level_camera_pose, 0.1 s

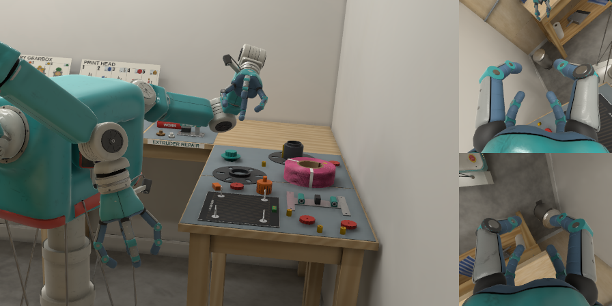R -147 456 868, 29 95 -13, 29 -21 -94, 62, tips 0 -38 123, 38 0 123, 0 38 123, -38 0 123. L 52 261 1350, -11 50 -86, -99 -7 9, 69, tips 0 45 123, 37 0 123, 0 -37 123, -37 0 123. Base. Camera 1471, 2 28 96, 100 -6 0
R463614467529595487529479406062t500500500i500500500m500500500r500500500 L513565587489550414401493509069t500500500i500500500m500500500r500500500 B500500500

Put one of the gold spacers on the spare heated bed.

L520570594495560420400493501050t500490500i490500500m500510500r510500500
